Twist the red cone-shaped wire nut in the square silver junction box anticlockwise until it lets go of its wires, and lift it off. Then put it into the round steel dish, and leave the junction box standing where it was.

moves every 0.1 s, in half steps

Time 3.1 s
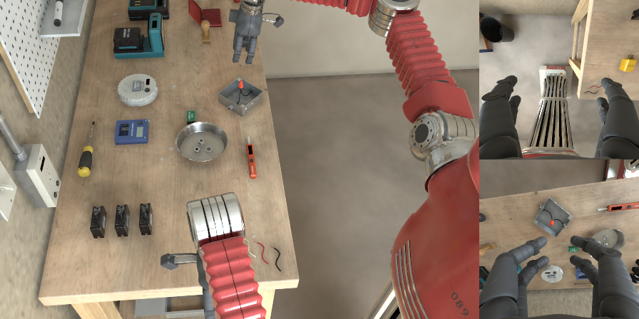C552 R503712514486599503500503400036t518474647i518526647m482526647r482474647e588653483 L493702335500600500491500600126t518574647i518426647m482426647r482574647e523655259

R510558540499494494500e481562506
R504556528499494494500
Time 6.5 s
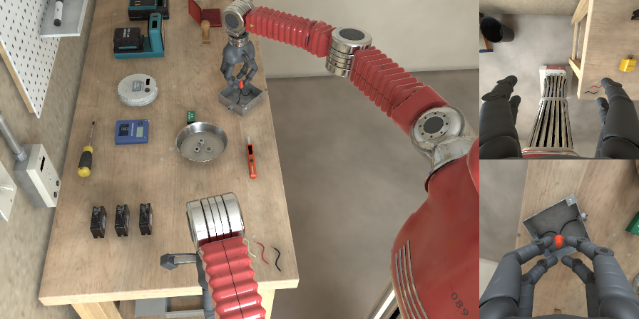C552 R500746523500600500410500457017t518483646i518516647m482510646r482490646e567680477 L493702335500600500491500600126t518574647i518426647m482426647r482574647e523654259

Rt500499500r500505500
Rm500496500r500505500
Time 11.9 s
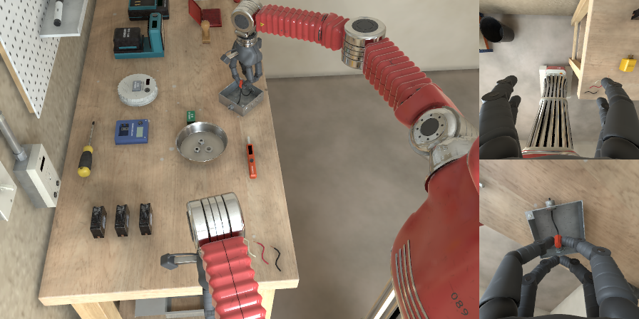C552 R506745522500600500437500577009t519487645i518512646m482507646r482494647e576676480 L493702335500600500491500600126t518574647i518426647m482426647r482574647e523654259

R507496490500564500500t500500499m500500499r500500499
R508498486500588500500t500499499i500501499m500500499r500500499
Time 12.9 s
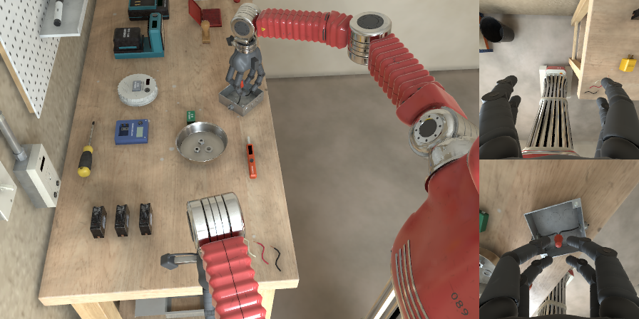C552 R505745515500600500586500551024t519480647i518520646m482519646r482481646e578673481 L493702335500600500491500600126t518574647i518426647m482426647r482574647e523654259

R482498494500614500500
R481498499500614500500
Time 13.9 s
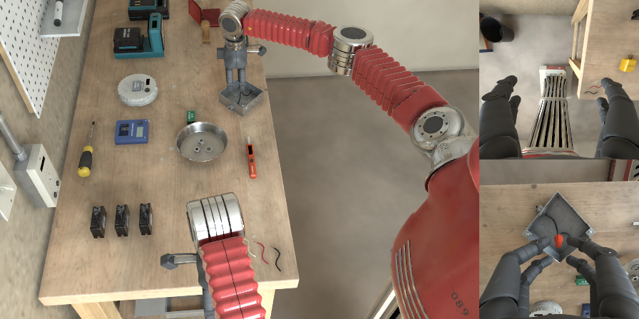C552 R497745519500600500498500400023t519480647i518520646m482519646r482481646e568679477 L493702335500600500491500600126t518574647i518426647m482426647r482574647e523654259

R506498519500620500500
R511498518500620500500
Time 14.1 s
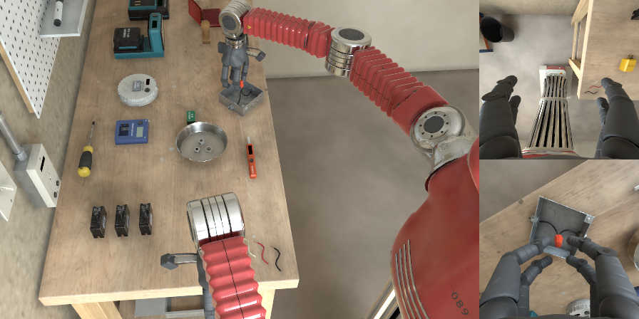C552 R498745521500600500457500410023t519480647i518520646m482519646r482481646e566680477 L493702335500600500491500600126t518574647i518426647m482426647r482574647e523654259

R515496516500620500500
R518496513500616500500t500503500i500498500m500498500r500502500
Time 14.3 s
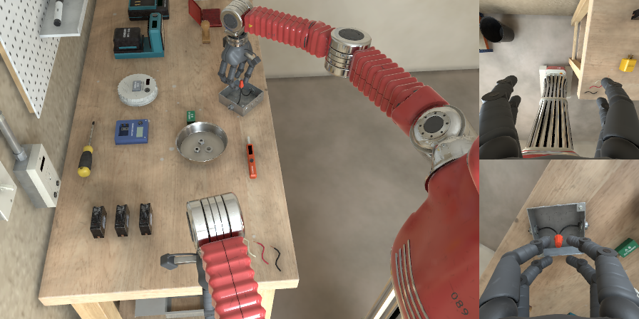C552 R499745523500600500423500436023t519480647i518520646m482519646r482481646e567680477 L493702335500600500491500600126t518574647i518426647m482426647r482574647e523654259

R518496509500614500500t500503499r500503499
R518498503500606500500t500511496i500486495m500486495r500515495
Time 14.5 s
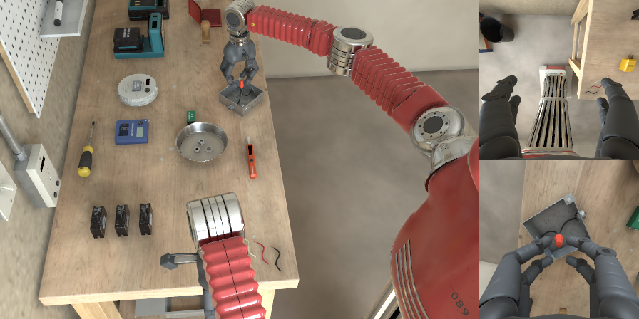C552 R501745524500600500404500471020t519482647i518518646m482518646r482482646e568679477 L493702335500600500491500600126t518574647i518426647m482426647r482574647e523654259

R517498500500586500500t500501500i500498500m500499500r500502500
R513498500500562500500t500505499i500493498m500493498r500506498
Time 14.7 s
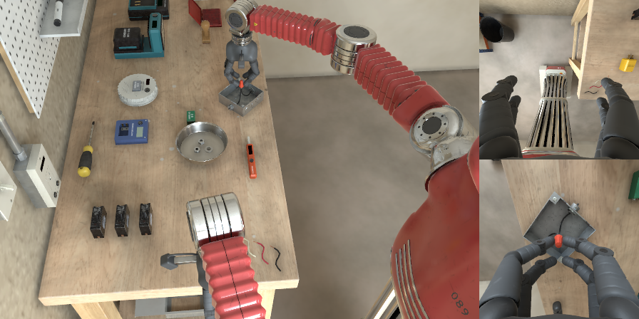C552 R502745524500600500400500504010t519487645i518513644m482511644r482489644e570679478 L493702335500600500491500600126t518574647i518426647m482426647r482574647e523654259

R506496499500532500500t500512495i500484493m500485493r500514493
Rt500523488i500469482m500470483r500529483
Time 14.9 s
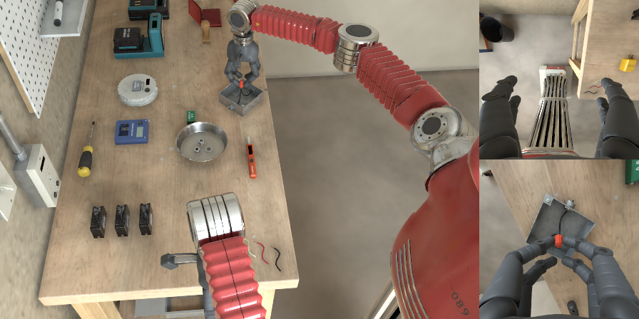C552 R503745524500600500402500518008t519488645i518512645m482508643r482492643e571678479 L493702335500600500491500600126t518574647i518426647m482426647r482574647e523654259

Rt500524486i500467479m500471481r500529481
R503498500500500500500t500525486i500467480m500473483r500527483
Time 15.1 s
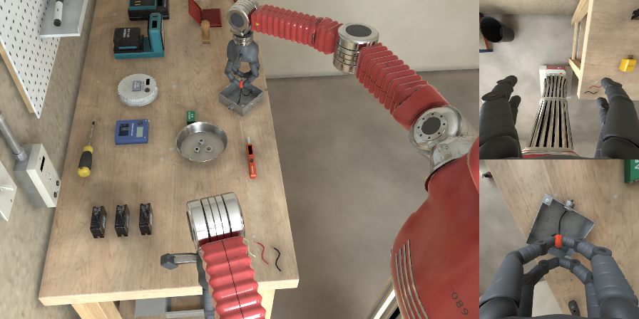C552 R503745524500600500402500518006t519489645i518510644m482505642r482495641e571678479 L493702335500600500491500600126t518574647i518426647m482426647r482574647e523654259

hold
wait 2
R500500500t500521489i500469482m500476485r500524486
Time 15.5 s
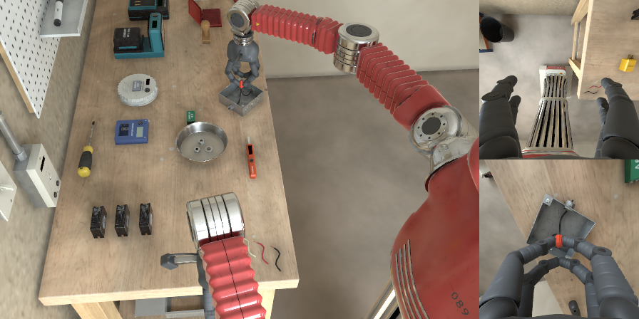C552 R503745524500600500402500519005t519490644i518511644m482505642r482495641e571678479 L493702335500600500491500600126t518574647i518426647m482426647r482574647e523654259

R500504500500496500500t500520490i500471484m500478487r500522488
R497504500500472500500t500519490i500473485m500479488r500521488
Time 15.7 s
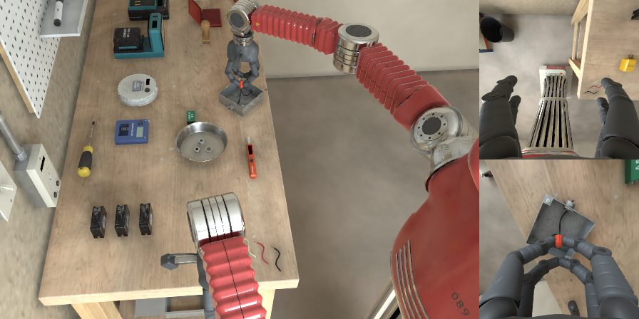C552 R503745524500600500401500516006t519489645i518511644m482505642r482495642e571678479 L493702335500600500491500600126t518574647i518426647m482426647r482574647e523654259

R492504501500444500500t500518491i500474486m500480489r500520489
R486504499500418500500i500475487r500519490
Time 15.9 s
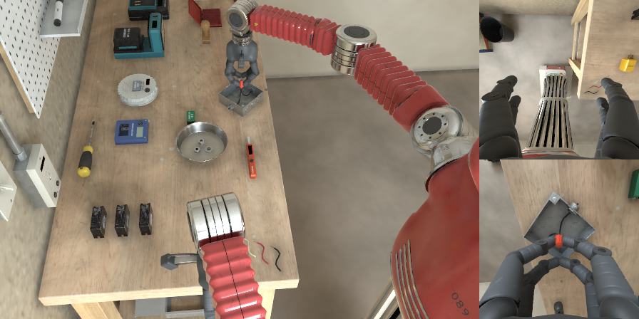C552 R502745524500600500400500493006t519489645i518511644m482505642r482495642e570679478 L493702335500600500491500600126t518574647i518426647m482426647r482574647e523654259

R485502496500400500500t499517492m500481490r500518490
R483502492501388498500i500476488m500482490
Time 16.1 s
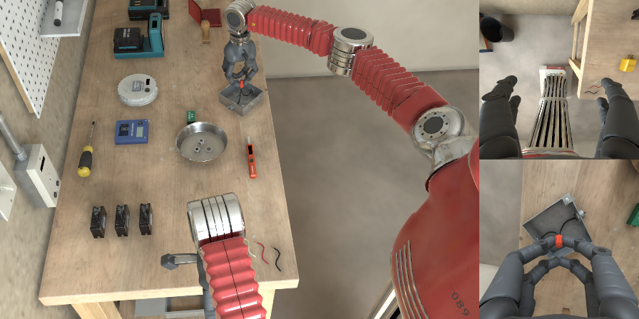C552 R500745524500600499410499457006t519489645i518511644m482505643r482495642e568680477 L493702335500600500491500600126t518574647i518426647m482426647r482574647e523654259

R486504489503386500500r500518490
R488502486502382501500t500517492
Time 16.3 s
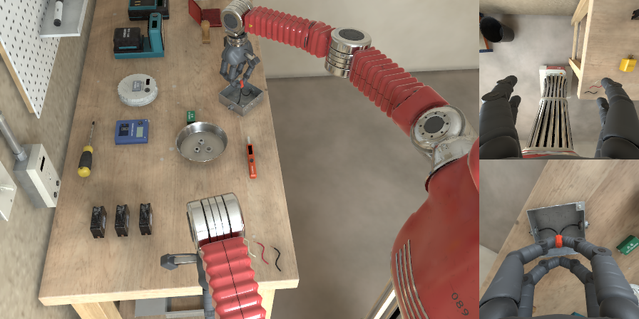C552 R499745522500600500434500425006t518489645i518511644m482505643r482495642e566680477 L493702335500600500491500600126t518574647i518426647m482426647r482574647e523654259

R490504483500382500500i500477488
R494504481500378500500
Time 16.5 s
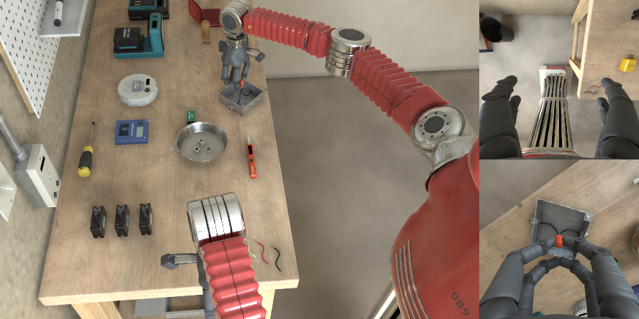C552 R498745521500600500471500404006t518489645i518511644m482505643r482495642e566680477 L493702335500600500491500600126t518574647i518426647m482426647r482574647e523654259

R498502479500376500500
R503504480500380500500
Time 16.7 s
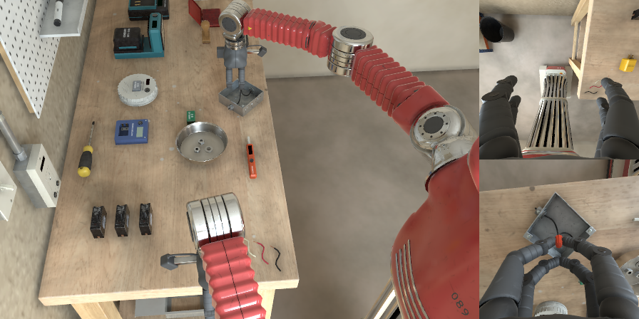C552 R498745519500600500514500401006t518489645i518511644m482505643r482495642e568679477 L493702335500600500491500600126t518574647i518426647m482426647r482574647e523654259

R507504480500378500500
R510504483500380500500
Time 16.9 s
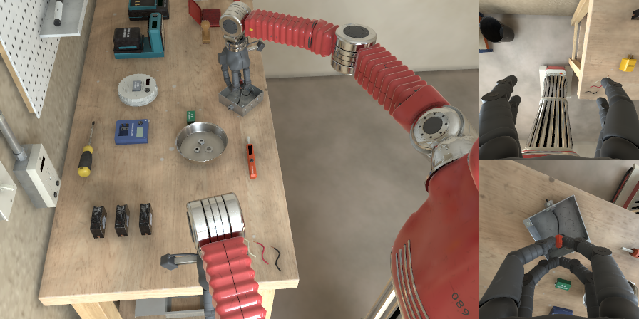C552 R498745517500600501553500415006t518489645i518511644m482505643r482495642e570679478 L493702335500600500491500600126t518574647i518426647m482426647r482574647e523654259

R514504485500378500500
R518502489497376500500
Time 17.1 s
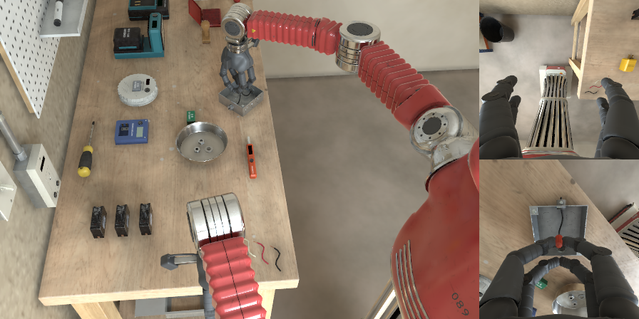C552 R500745515500600501583500445006t518489645i518511644m482505643r482495642e572677479 L493702335500600500491500600126t518574647i518426647m482426647r482574647e523654259

R522504491497376500500
R521504495498378499500
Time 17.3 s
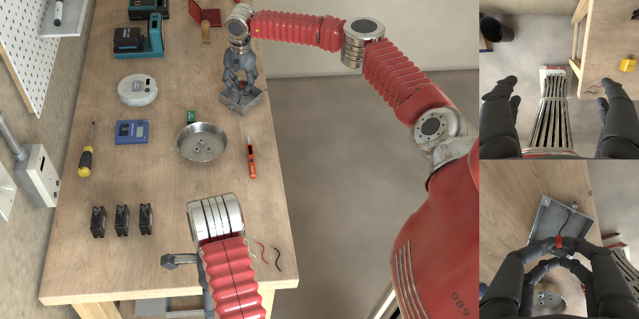C552 R501745515500600500599500485006t518489645i518511644m482505643r482495642e575676480 L493702335500600500491500600126t518574647i518426647m482426647r482574647e523654259

R520504500500382500500
R520504503500384500500
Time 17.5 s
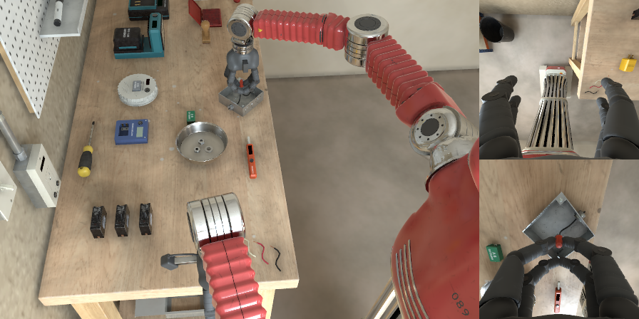C552 R503745515500600501596500527006t518489645i518511644m482505643r482495642e577674481 L493702335500600500491500600126t518574647i518426647m482426647r482574647e523654259

R520504507498388499500
R517504510498390499500
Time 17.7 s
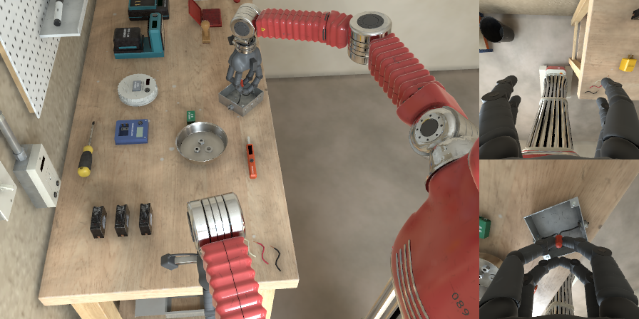C552 R505745515500600501579500562006t518489645i518511644m482505643r482495642e579673481 L493702335500600500491500600126t518574647i518426647m482426647r482574647e523654259

R515504514498388499500
R512504517498390499500
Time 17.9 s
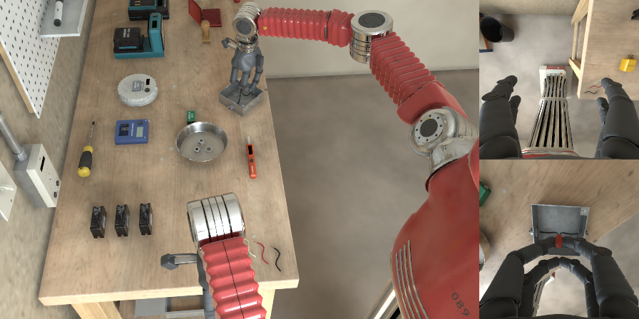C552 R506745517500600500550500587006t518489645i518511644m482505643r482495642e579672482 L493702335500600500491500600126t518574647i518426647m482426647r482574647e523654259

R510504517498392499500
R504504518500392500500
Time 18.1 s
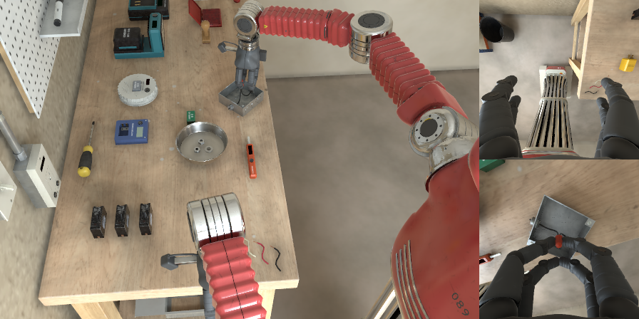C552 R507745519500600500514500599006t518489645i518511644m482505643r482495642e579672482 L493702335500600500491500600126t518574647i518426647m482426647r482574647e523654259

R501504518500394500500
R500504517501394498500
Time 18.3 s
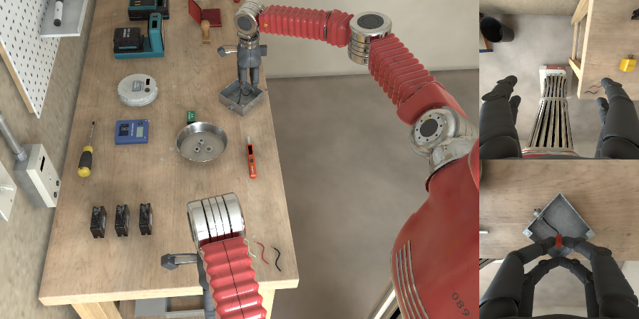C552 R507745520499600500477500597006t518489645i518511644m482505643r482495642e579673481 L494702335500600500491500600126t518574647i518426647m482426647r482574647e523654259

R496504515501402498500
R495504514501418498500t500516492i499478489m500483491r500516491
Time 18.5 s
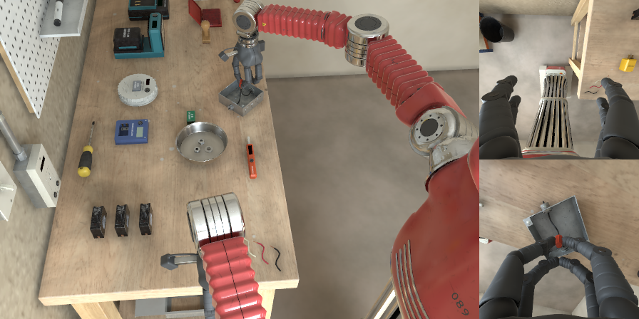C552 R506745522499600500447500585006t519489645i518511644m482505643r482495642e577674481 L493702335500600500491500600126t518574647i518426647m482426647r482574647e523654259

R496502509501442498500t500508497i500489496m500492496r500508496
R499500504500474500500t500501500i500500501m500499500r500501500
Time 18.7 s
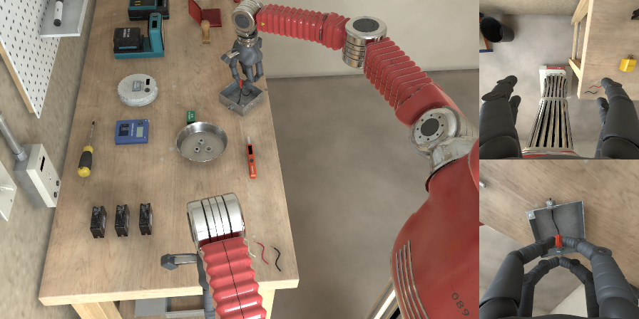C552 R506744522500600500433500574007t519489645i518511645m482505643r482494643e576675480 L493702335500600500491500600126t518574647i518426647m482426647r482574647e523654259

R503498500500506500500t500499500i500501500m500501500r500499500
R505496496501536498500
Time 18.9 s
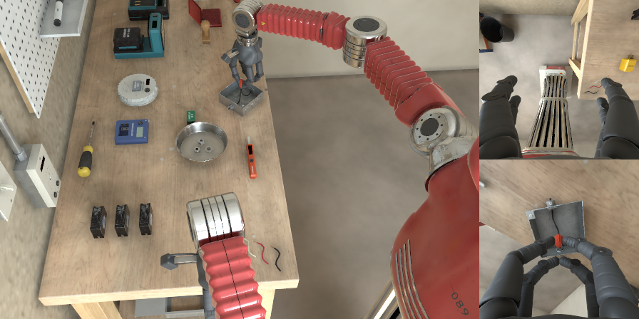C552 R506744522499600500437500578010t519487646i518513645m482507643r482493643e576675481 L493702335500600500491500600126t518574647i518426647m482426647r482574647e523654259

R507496490501564498500t500500499i500500499m500500499r500500499
R508496486500586500500t500499500i500501500m500501500r500499500
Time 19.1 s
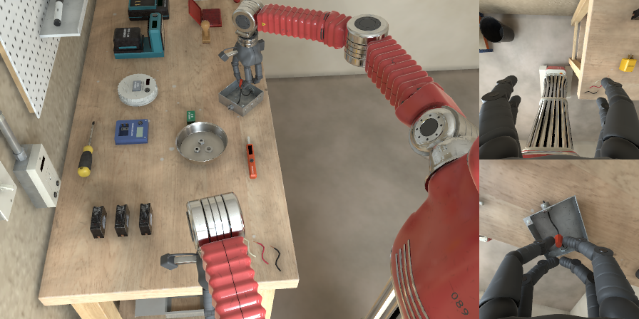C552 R507744521500600500459500591011t519487645i518513645m482507643r482493643e577674481 L493702335500600500491500600126t518574647i518426647m482426647r482574647e523654259

R506494485500600500500t500497500i500503500m500503500r500497500
R505492484500606500500t500497500i500503500
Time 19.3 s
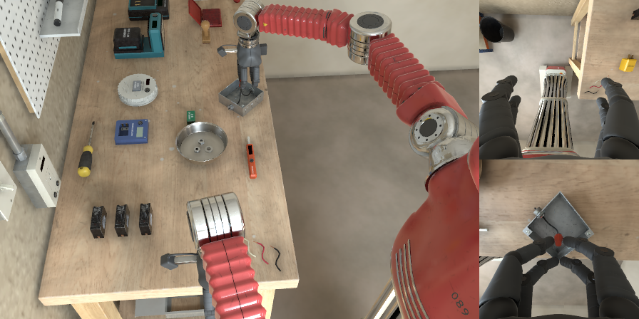C552 R507744520500600500494500600014t519485646i518515645m482509643r482491643e579673481 L493702335500600500491500600126t518574647i518426647m482426647r482574647e523654259

R499492482499606502500i500502500
R496492482499608502500t500498500i500502501m500506502r500495502
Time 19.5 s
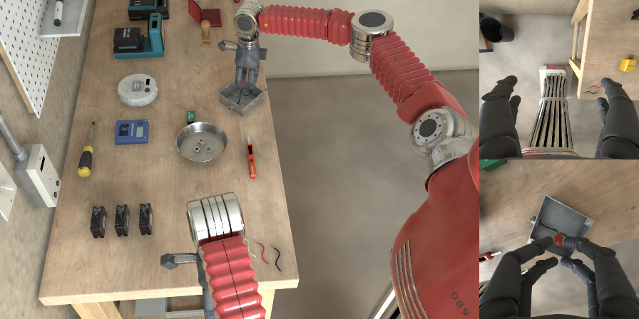C552 R507743518500600500531500595016t519484645i518516645m482510643r482490643e580672482 L493702335500600500491500600126t518574647i518426647m482426647r482574647e523654259

R494494485500610500500t500498501i500502501m500507503r500493503
R491494486500610500500t500498501i500502501m500508503r500493503
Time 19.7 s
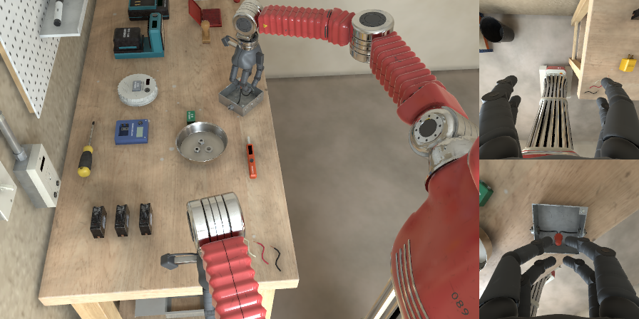C552 R506743516500600500565500576019t519482646i518517646m482515645r482486645e580672482 L493702335500600500491500600126t518574647i518426647m482426647r482574647e523654259

R487496488500610500500t500498501i500502501r500494502
R484496491500612500500
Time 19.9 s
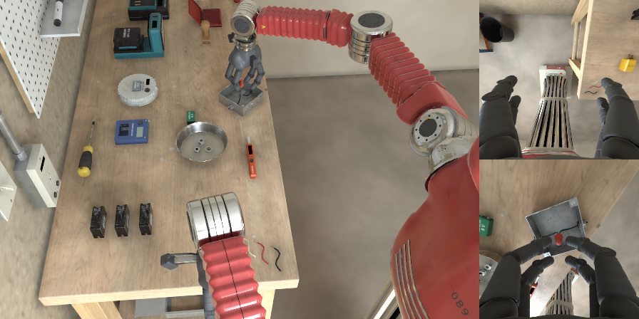C552 R504743515500600500589500545021t519481646i518518646m482518646r482482646e579672482 L493702335500600500491500600126t518574647i518426647m482426647r482574647e523654259

R484498495500614500500m500502500
R482498497500616500500i500501500
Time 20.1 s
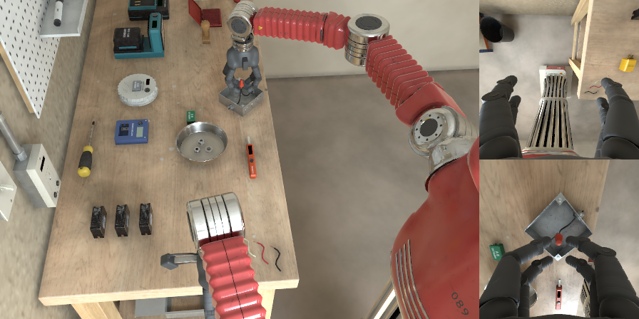C552 R502743515500600500600500505022t519481647i518519646m482519646r482481646e577674481 L493702335500600500491500600126t518574647i518426647m482426647r482574647e523654259

R483496502500614500500t500502500i500499500m500499500r500501500
R484496505500614500500t500503499i500497499m500497499r500503499e476510492
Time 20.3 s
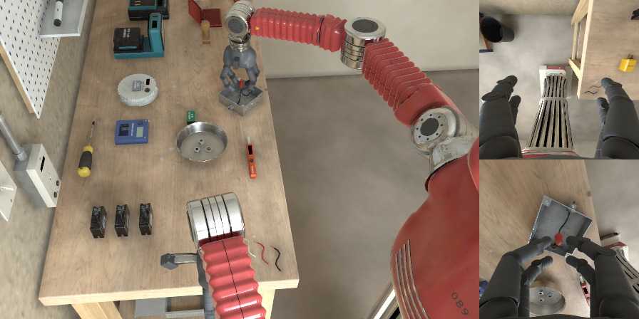C552 R501742515500600500594500465021t519482647i518518646m482518646r482482646e575676480 L493702335500600500491500600126t518574647i518426647m482426647r482574647e523654259

R486498509500612500500t500509497i500487496m500488496r500512496
R490498507500588500500t500501500i500499500m500499500r500501500
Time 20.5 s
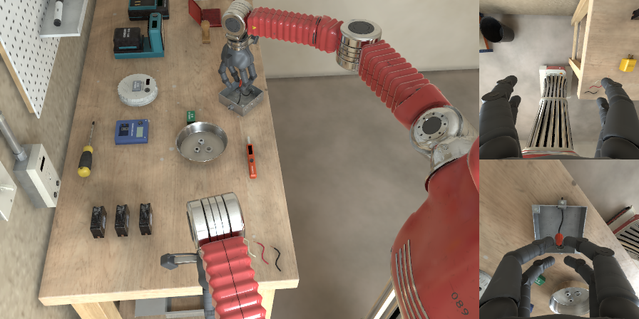C552 R499743516500600500574500432010t519487645i518512645m482513644r482487644e573676479 L493702335500600500491500600126t518574647i518426647m482426647r482574647e523654259

R495498506500564500500t500503499i500495499m500495499r500505499
R498498503500532500500t500508497i500489495m500489496r500511496
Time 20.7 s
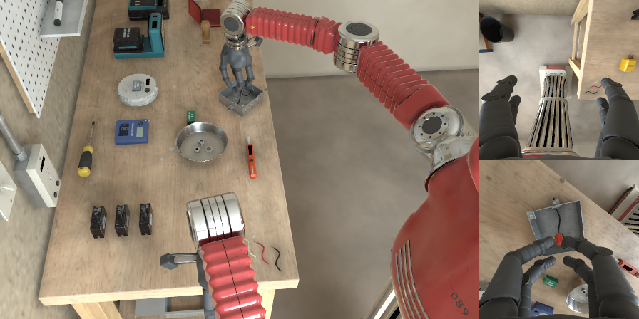C552 R499743516500600500560500420010t519486645i518512645m482513645r482487645e571677479 L493702335500600500491500600126t518574647i518426647m482426647r482574647e523654259

Rt500517493i500477489m500477489r500523489
Rt500517492i500477488m500478488r500522488
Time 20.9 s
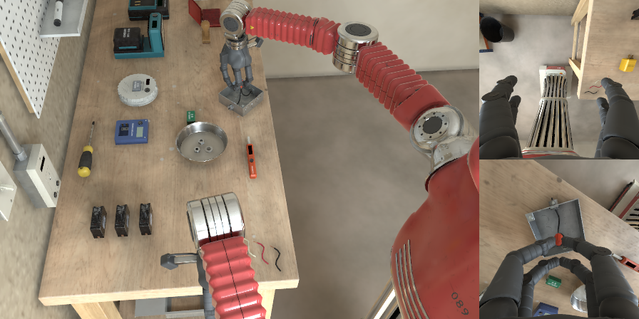C552 R498743516500600500558500419004t519490644i518510644m482505642r482495642e571678479 L493702335500600500491500600126t518574647i518426647m482426647r482574647e523654259

R502496501t500516493i500477489m500482491r500518491
hold
Ri500477488
Rt500516492
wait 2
R502500501
R503502500500496500500
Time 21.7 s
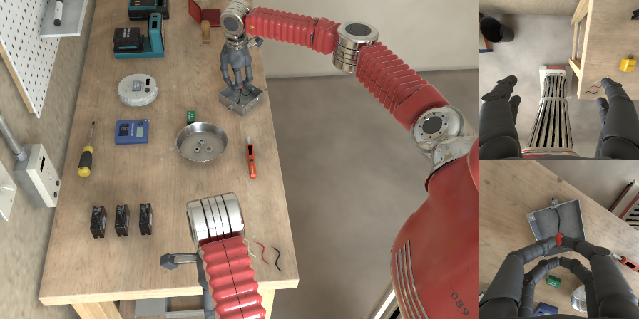C552 R498743516500600500559500419004t519490645i518510644m482505642r482495643e571678479 L493702335500600500491500600126t518574647i518426647m482426647r482574647e523654259

R505502496500472500500
R508502493500444500500
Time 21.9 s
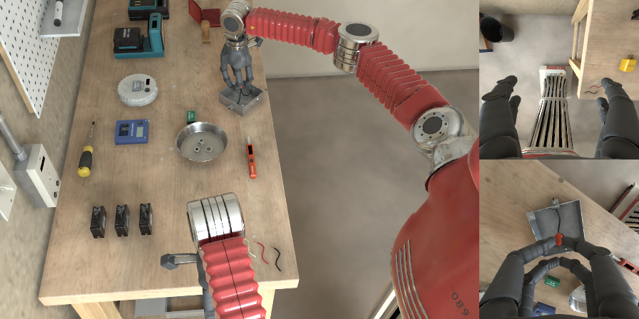C552 R498743516500600500561500421004t519490645i518510644m482505642r482495643e571677479 L493702335500600500491500600126t518574647i518426647m482426647r482574647e523654259

R512502491500416500500
R517502490500394500500
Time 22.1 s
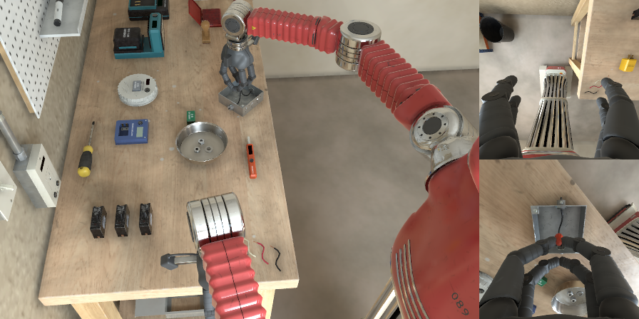C552 R500743515500600500583500444004t519490645i518510644m482505643r482495643e573677479 L493702335500600500491500600126t518574647i518426647m482426647r482574647e523654259

R520502493500384500500
R521502498500382500500
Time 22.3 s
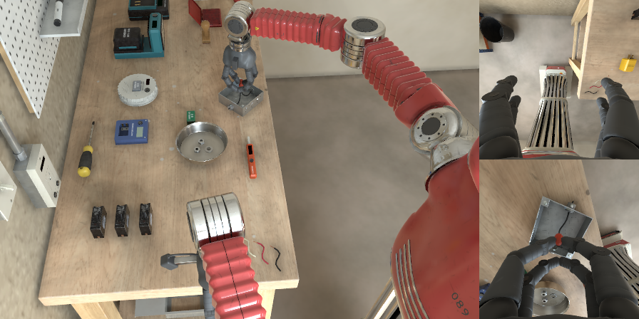C552 R501743515500600501598500481004t519490645i518510644m482505643r482495643e576675480 L493702335500600500491500600126t518574647i518426647m482426647r482574647e523654259

R522500501498382499500
R521500505498386499500
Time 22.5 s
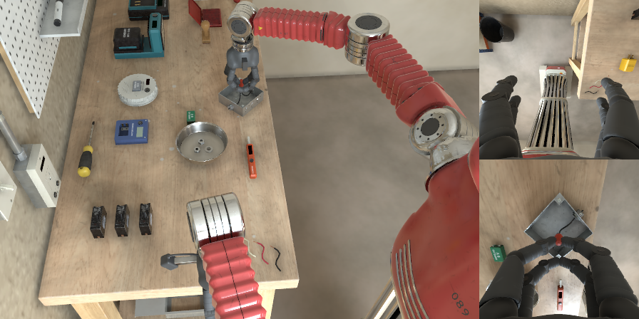C552 R503743515500600501597500523004t519490645i518510644m482505643r482495643e578673481 L493702335500600500491500600126t518574647i518426647m482426647r482574647e523654259

R518498509498388499500
R516498512500388500500
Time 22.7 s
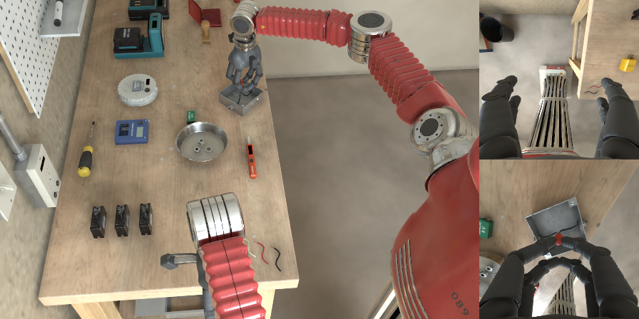C552 R505743515500600500580500560004t519490645i518510644m482505643r482495643e579672481 L493702335500600500491500600126t518574647i518426647m482426647r482574647e523654259

R514498515499392502500
R511498516500394500500
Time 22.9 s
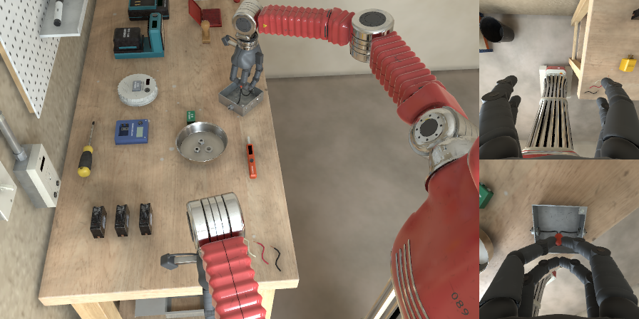C552 R506743517500600500552500586004t519490645i518510644m482505643r482495643e580671482 L493702335500600500491500600126t518574647i518426647m482426647r482574647e523654259

R508498516500394500500
R502498517500394500500
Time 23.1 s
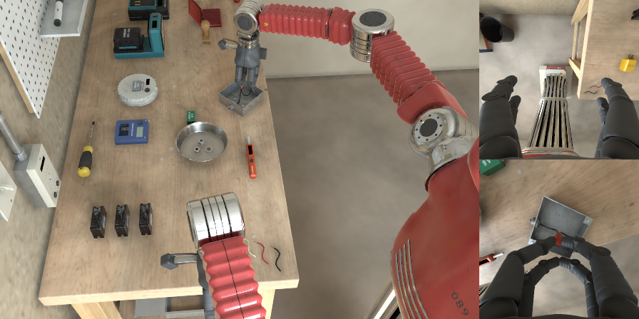C552 R507743518500600500517500599004t519490645i518510644m482505643r482495643e580671482 L493702335500600500491500600126t518574647i518426647m482426647r482574647e523654259

R500498517500392500500
R498498516500400500500
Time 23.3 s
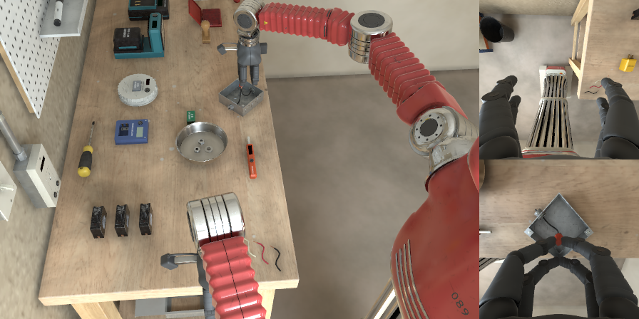C552 R507743520500600500478500598004t519490645i518510644m482505643r482495643e579672481 L493702335500600500491500600126t518574647i518426647m482426647r482574647e523654259

R496498512500418500500
R497496508500448500500
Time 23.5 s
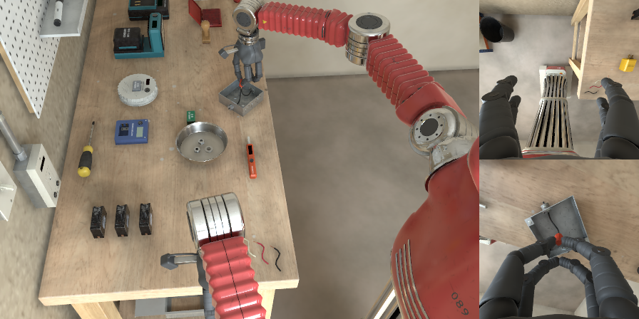C552 R507743521500600500456500590004t519490645i518510644m482505643r482495643e577674481 L493702335500600500491500600126t518574647i518426647m482426647r482574647e523654259

R500492503501478498500
R502488501
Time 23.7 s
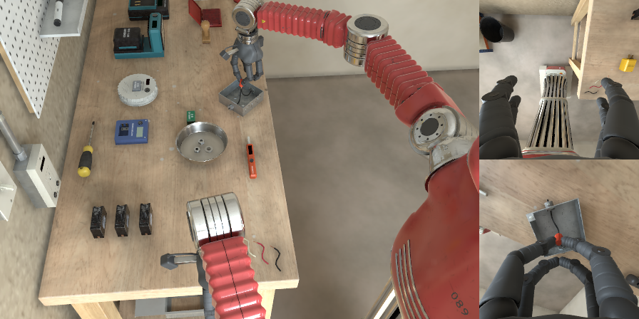C552 R506742522500600500442500581004t519490645i518510644m482505643r482495643e577674481 L493702335500600500491500600126t518574647i518426647m482426647r482574647e523654259

R501484498
R500486500
